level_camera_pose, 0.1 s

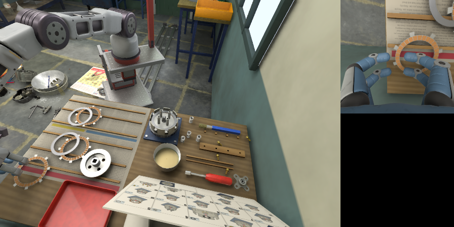R -524 600 219, 2 100 7, 99 -1 -11, 27, tips 19 -21 131, 18 21 131, -18 21 131, -18 -21 131. Camera 626, 4 77 64, 100 -5 0
R369650305502600507599499489027t500500500i500500500m500500500r500500500

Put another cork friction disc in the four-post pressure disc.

R369651305501600508599500486027m500499500
